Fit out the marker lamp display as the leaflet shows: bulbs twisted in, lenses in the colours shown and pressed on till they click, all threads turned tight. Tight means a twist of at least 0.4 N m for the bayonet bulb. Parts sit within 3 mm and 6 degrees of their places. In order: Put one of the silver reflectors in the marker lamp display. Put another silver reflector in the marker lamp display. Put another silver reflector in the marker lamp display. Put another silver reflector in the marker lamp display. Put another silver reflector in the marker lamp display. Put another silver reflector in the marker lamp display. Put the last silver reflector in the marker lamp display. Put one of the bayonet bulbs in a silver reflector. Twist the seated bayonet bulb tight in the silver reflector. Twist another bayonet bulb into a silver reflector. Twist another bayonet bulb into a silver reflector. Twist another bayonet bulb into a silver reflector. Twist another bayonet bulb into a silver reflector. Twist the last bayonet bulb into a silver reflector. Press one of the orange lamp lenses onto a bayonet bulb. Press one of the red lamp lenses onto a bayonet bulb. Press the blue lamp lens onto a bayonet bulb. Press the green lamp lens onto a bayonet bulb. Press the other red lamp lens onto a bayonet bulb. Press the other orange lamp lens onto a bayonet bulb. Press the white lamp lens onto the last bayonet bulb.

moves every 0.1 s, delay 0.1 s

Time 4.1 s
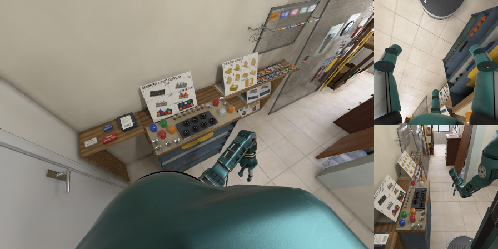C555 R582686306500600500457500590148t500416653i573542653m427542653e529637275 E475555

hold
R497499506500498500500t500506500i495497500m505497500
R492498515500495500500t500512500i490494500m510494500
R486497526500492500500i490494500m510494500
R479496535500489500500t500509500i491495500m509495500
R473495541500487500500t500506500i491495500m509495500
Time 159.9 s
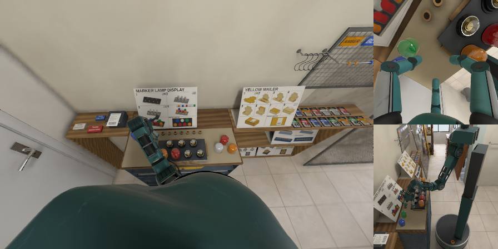C555 R442669346500600499527499404066t500459653i535520652m464521653e482634282 E525555

R453501523
R454503523
R459509521
R466514517
R479516511
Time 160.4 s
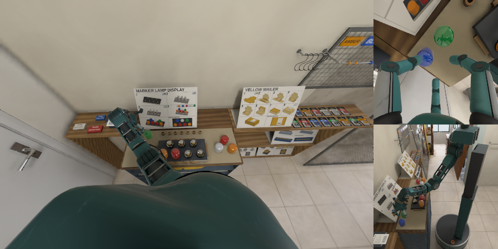C555 R418671357501600499529499404066t500459653i535520652m464521653e466617293 E525555

R490514505
R497509502
hold
hold
hold
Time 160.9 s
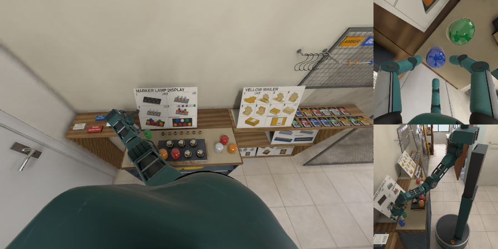C555 R414676360500600500529500404066t500459653i535520652m464521653e464614295 E525555

R501512501500503501500
R501522501500506500500
R501524501
R499520500t500503500i498499501m503498500
R500513500t500509500i493496501m508496500
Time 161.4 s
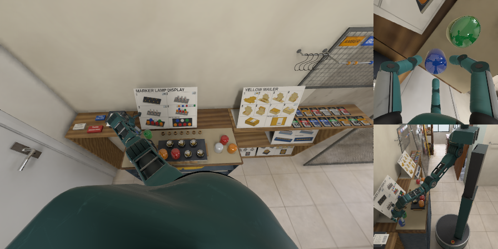C555 R414685360500600500523500403066t500459653i536521652m464521653e462610297 E525555

R500505500t500512500i490494500m511494500
Rt500511500i490494500m510494500
R500500500t500509497i488493496m512493496
Rt500521491i473484487m527484486
R500501500500501500500t500531483i461478474m539477473
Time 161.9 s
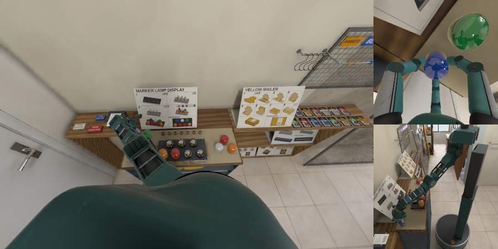C555 R414687360500600500523500403050t500467653i530517653m471517653e461609297 E525555

Rt500531484
Rt500531484i462478475m539478474
R501498500
R502489500
R504480499500499500500
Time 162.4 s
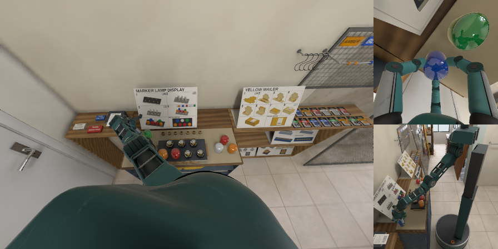C555 R414686360500600500523500403048t500468652i528516652m472516652e462611296 E525555

R510471497
R517465495
R526464492500501500500
R535466490499502500500
R542473488499503500500
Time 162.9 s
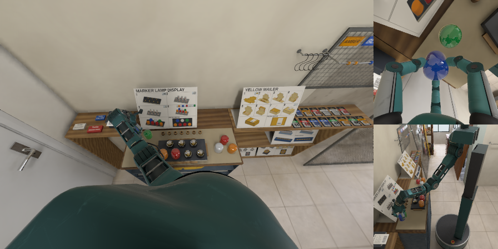C555 R423669357500600501523501403048t500468651i528516652m472516652e472624290 E525555

R546479487499504500500
R548487486499505499500
R550493487499506499500
R551498486499506499500
R550500486499506499500
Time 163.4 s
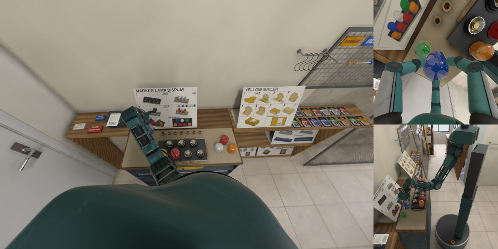C555 R448661351499600501514501401048t500468651i528516652m472516652e486635283 E525555

R550501486499507499500
R550502486499508499500
R545509488499508499500
R537517490500506499500
R522528494500504499500
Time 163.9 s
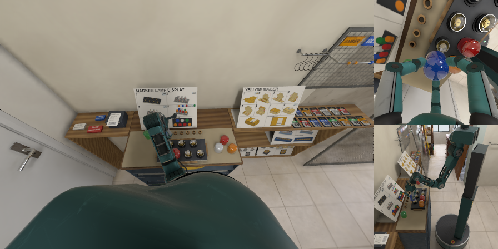C555 R473663344499600500501500400048t500468651i528516652m472516652e498642274 E525555

R507535498
R500531500
R499521501
R500511500
hold
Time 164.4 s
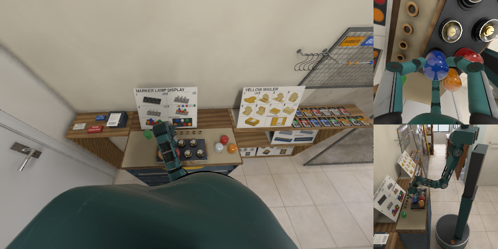C555 R477678343500600500499500400048t500468651i528516652m472516652e501644268 E525555

R500500500
hold
hold
hold
R500502500
R501504500500501501500
